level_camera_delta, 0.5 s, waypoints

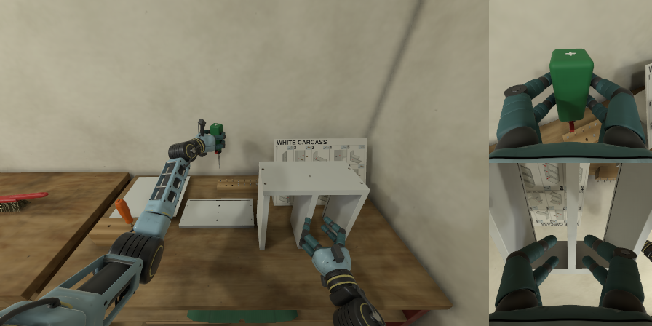R 207 442 344, -4 -1 100, -100 1 -4, 38, tips 19 -27 131, 19 27 131, -19 27 131, -19 -27 131. L -115 337 712, 37 18 91, 92 2 -38, 34, tips 19 24 130, 19 -26 130, -19 -25 130, -19 25 131. Base. Head 18 33. Camera 629, 0 55 84, 100 0 0

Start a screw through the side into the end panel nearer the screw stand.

R500499500500500500499t500499500i500500500m500501500r500499500 L496554518500499500485t499459474i499556454m499555453r499445453 B500500500
